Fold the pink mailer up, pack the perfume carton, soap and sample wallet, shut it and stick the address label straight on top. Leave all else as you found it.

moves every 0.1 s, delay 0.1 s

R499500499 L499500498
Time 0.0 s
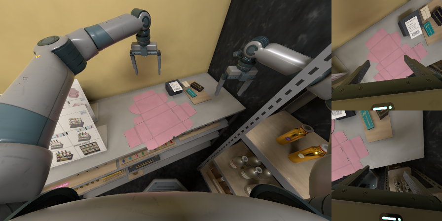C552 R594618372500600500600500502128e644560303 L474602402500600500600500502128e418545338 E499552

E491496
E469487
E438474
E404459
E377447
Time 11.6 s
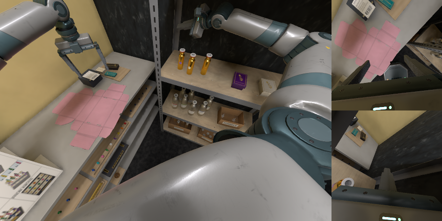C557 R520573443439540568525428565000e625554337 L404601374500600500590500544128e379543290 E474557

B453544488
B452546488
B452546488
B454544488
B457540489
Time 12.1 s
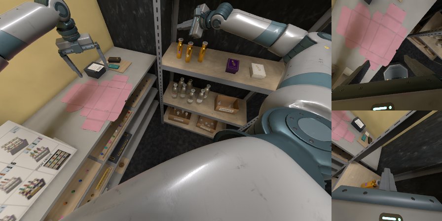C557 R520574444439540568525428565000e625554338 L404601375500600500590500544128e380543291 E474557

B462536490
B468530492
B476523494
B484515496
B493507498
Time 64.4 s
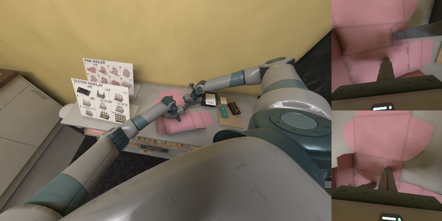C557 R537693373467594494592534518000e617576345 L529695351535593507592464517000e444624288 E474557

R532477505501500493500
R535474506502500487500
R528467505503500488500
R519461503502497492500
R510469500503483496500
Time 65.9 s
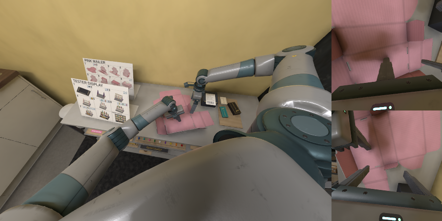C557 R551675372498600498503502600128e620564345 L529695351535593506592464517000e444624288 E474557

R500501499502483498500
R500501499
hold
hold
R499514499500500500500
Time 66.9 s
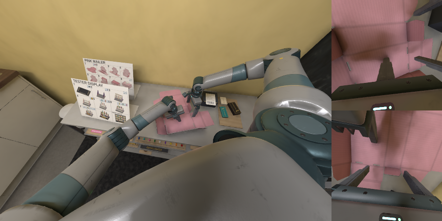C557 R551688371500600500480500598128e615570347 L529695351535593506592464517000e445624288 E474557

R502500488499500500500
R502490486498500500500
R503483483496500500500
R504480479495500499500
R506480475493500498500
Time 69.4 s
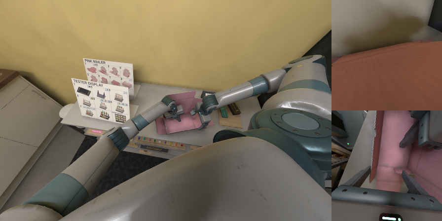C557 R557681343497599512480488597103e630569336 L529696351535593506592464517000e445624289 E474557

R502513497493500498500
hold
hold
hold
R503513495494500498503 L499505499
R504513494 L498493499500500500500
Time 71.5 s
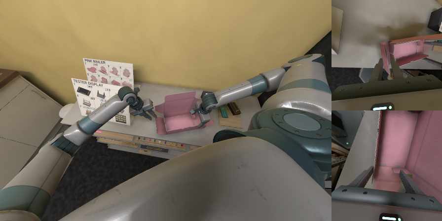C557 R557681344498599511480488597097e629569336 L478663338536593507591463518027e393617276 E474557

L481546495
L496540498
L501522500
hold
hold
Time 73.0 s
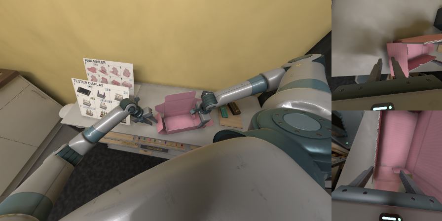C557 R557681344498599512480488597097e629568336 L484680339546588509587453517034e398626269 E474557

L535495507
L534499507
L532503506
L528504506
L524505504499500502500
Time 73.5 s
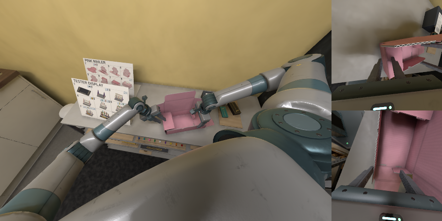C557 R557681344498599512480488597097e629569337 L497678341549587510585450516034e405627273 E474557

L516510503497500512500
L511515501496500522500
L508522501495500529500
L505527500494500530500
L501528500495500527500
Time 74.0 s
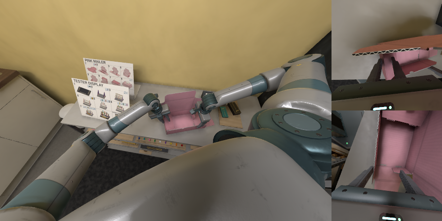C557 R557681344498599512480488597097e629569337 L503683342521598504596479518035e423622287 E474557

L499528499496499522497
L499526499498499514500
L499521499
L499514500
L498508500500500500490e499499501
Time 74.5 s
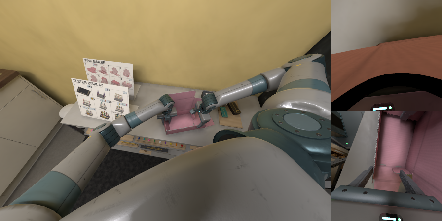C557 R557681344498599512480488597097e629568336 L502692342500600500598500519035e435620291 E474557

L497505499500500500487e496498501
L496505499500500500490
L495505499500500500490
L494504499500500500490
L494503499500500500490
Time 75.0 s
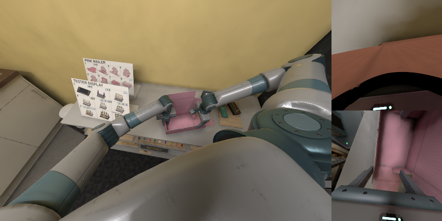C557 R557681344498599512480488597097e629568336 L501693342500600500598500519022e434619291 E474557

L495503499500500500490
L496502499500500500490
L497502499500499500491
L498502499500499500492
L498502499500500500492
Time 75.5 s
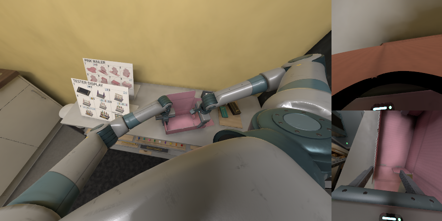C557 R557681344498599512480488597097e629568336 L500693342500600500598500519014e432620290 E474557

L499502500500500500493
L499502500500500500494
L499502500500500500494
L500502500500500500494
R502511495494500499512
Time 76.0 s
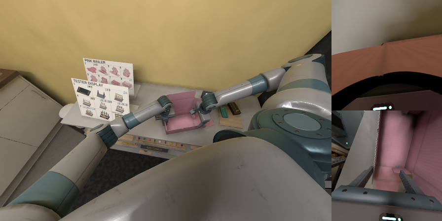C557 R557681344498599512480488597097e629568336 L500693342500600500598500519010e432620291 E474557

R500505497498500500500
R499498498500500500500
R499487500 L500501499
R491476497498502504460
R473470492496505516500
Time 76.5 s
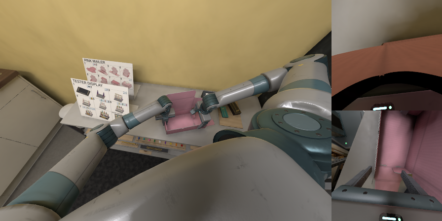C557 R556679343497599513480487597107e630568334 L500693341500600500598500519009e432620289 E474557

R455470487495507527460
R444473485495509534470
R440479485496510536468
R437487484496510536500
R438493483496509534487
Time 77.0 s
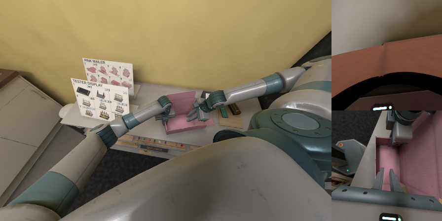C557 R536667338458590510498488599020e637564327 L499693341500600500598500519009e431620290 E474557

R445497483496507530500e493522502
R454500484496506525500e493526501
R460501486497505522495e494530497
R457508485497505520500e490543496
R451518485498504518500
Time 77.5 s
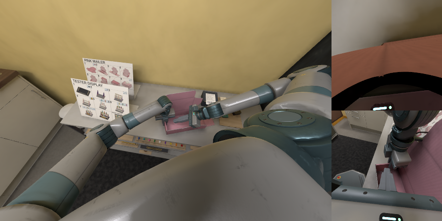C557 R512666332425565512513497599000e634577327 L499693341500600500598500519009e432620289 E474557

R457525487498503513500
R474526493
R492523498500501501500 L499505499499500500500
R501520500500501497500 L498511498
R504520501500502495500 L498514497
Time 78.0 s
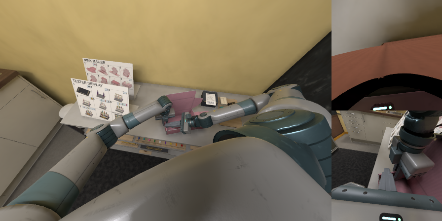C557 R501674329418556513515500599000e629594324 L499693341500600500598500519009e432620290 E474557

R505524501499502494500 L498516497499499500500
R504524501499502494500 L498515497
L498516497
L498517497
R504523501 L497517497
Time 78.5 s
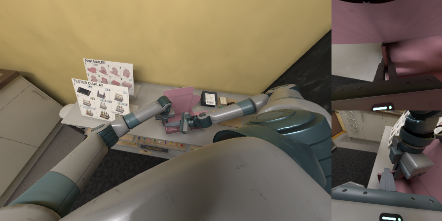C557 R501675331419557514517500599000e628594326 L499695343500600500598500519010e433620291 E474557

L497516498
R504522501499501494500
hold
hold
R504522501
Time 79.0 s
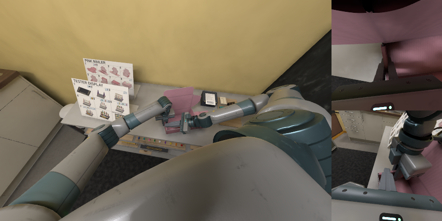C557 R501675331419557514517500599000e628595326 L499695343499600500598501519009e433621291 E474557

hold
R502516501499500496500 L498509498500500500500
R500507499500500498500 L499503499
R499499499500500500500 L499501500
R499492498501500500500
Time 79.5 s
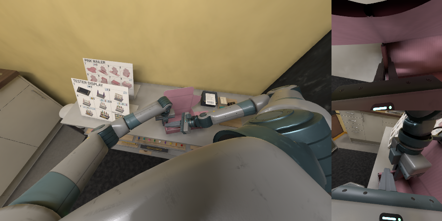C557 R501675330418556513516501599000e629595324 L499695341499600500598501519009e432621290 E474557

R513485496501499498500 L495501500
R536481491501498496500 L488501498
R549485492501497493500 L481501498500499500500
R545493495501496490500 L478501500
R535498501500495487500 L479501501500499500500
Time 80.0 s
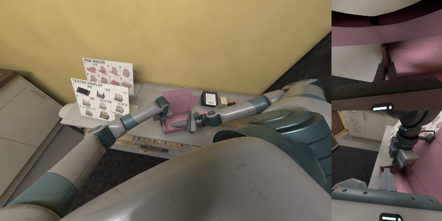C557 R513669328421560512514499599000e636584321 L495695341500600500598500520009e430621289 E474557

R530501505500495486500 L478501503500499500500
R531502506500494485500 L478501503
R533503505501494484500e504470504 L477501504500498500500e486494501
R534503505501493482500e506475500 L477501505
R535503504500493481500 L477501507
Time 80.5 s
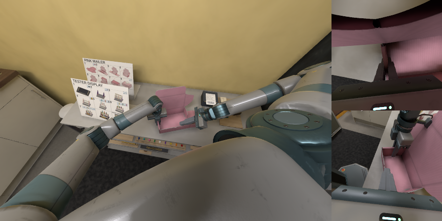C557 R528669330435575507505495600000e638568324 L486695343500600500598500521009e423620287 E474557

R535504505500492480500 L477501508500499501500
R538512506500490475500 L477501509
R540522507500487469500 L478502509
R531539505500486464500 L483505506500499500500
R518551504501486463500 L490509502
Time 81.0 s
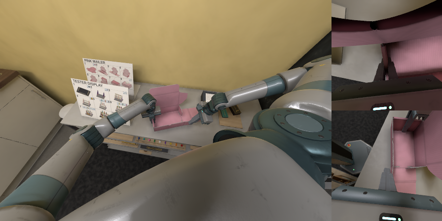C557 R546676334472596499486497599000e634564330 L475696348500600500597500523009e416618287 E474557

R505543502502490473500e445536546 L495512498
R500525501502495485500 L496515497499499501500
L496516497
hold
R499501500500500500500
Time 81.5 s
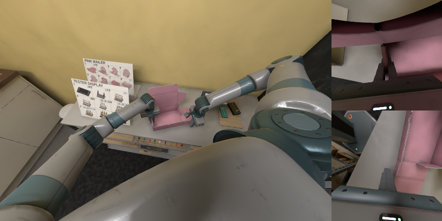C557 R548687335496600499477500597000e620574343 L475696349500600500597500523009e416618288 E474557

hold
hold
hold
R499501500
R499501502
R499501506
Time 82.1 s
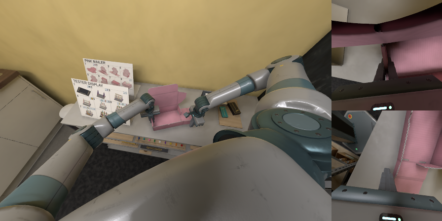C557 R547687335496600499477500597000e620574343 L475696349500600500597500523009e416618288 E474557

R496501510500500500516
R492501513500500501500
R487501513500500502531
R481500511499500503500
R475501508499500505512
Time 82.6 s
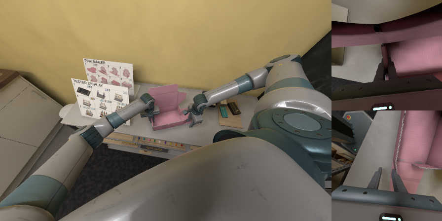C557 R544687340494600499477500597036e618573345 L474696349500600500597500523009e416618288 E474557

R468501505498500507500
R466501502498500508504
R465500500498500508500
R468500498499500507490
R473500496499500506500
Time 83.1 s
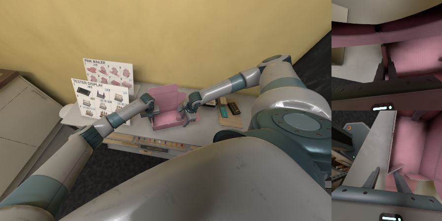C557 R530687341483599496478500597051e612576348 L474696349500600500597500523009e416618288 E474557

R481501495499500505475
R489501496
hold
hold
R500501499500500500474
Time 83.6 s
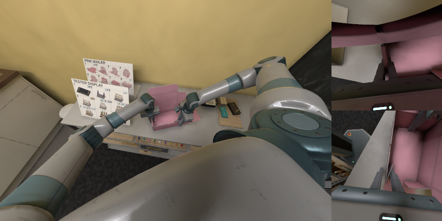C557 R525687340479598495478500597026e611578348 L475696349500600500597500523009e416618288 E474557

hold
hold
hold
hold
hold
R500502498499499500524
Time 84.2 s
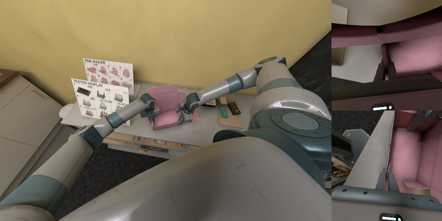C557 R525687340479598497478499598008e612578348 L475696348500600500597500523009e416618288 E474557

hold
R500501499
hold
R501498500500500499504
R505493501500500498500
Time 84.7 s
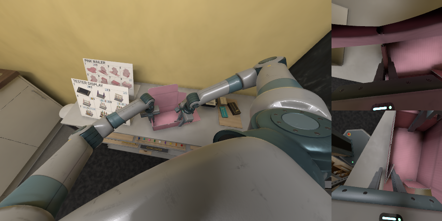C557 R525687340479598496478499597036e612578348 L475696348500600500597500523009e416618288 E474557

R509484502500500497503e506486500
R512474502500500497500e511479498
R515468504501500496500
R517468505501500495500
R521476509500505495500
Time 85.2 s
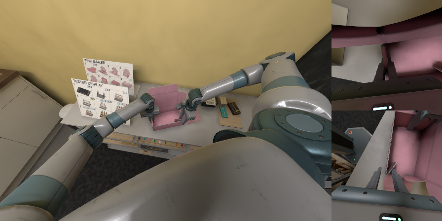C557 R529679341482598496478500597039e615572347 L475696348500600500597500523009e416618288 E474557

R524489514499516496500
R527499518498527496495
R529505519498533497500
R529505520498535497497
R529505521499535497500
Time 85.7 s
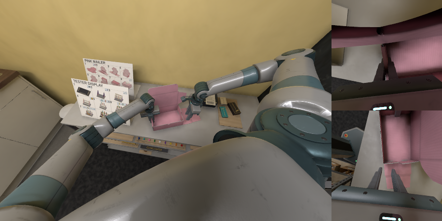C557 R542673348488599499510502599031e625567341 L475696348500600500597500523009e416618288 E474557

R528505520498535497500
R528506520498535497500
R529506520498535497495e509494492
R529505520499535496500
R529505520499535496497
